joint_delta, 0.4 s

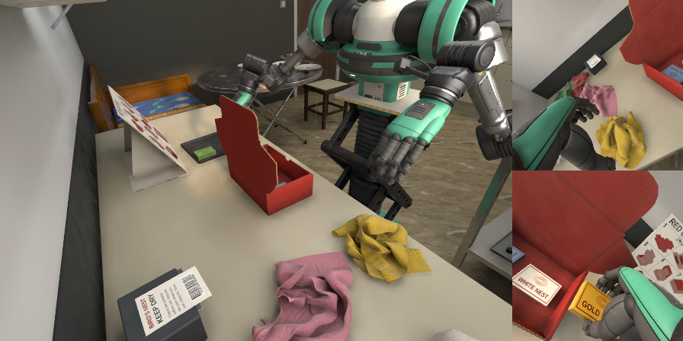R joints 35 38 -34 118 29 -95 45, 477 -164 927, -12 0 -99, 99 -5 -12, 51, tips 15 12 124, 21 78 125, 4 79 125, -13 78 122, -28 90 109. L joints 2 33 21 138 41 -99 10, 392 320 993, 0 0 -100, -100 5 0, 78, tips 15 0 124, 21 -93 125, 4 -93 125, -13 -94 121, -27 -95 107. Torso joints 286. Base. Camera 857 562 1298, -42 -73 -54, -84 54 -8

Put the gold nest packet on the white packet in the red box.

R540373369457350506588485t500512499i500493499m500496500r500498500l500500500 L498499499499499502499499t500500500i500499500m500500500r500500500l500500500 T501 B500500500
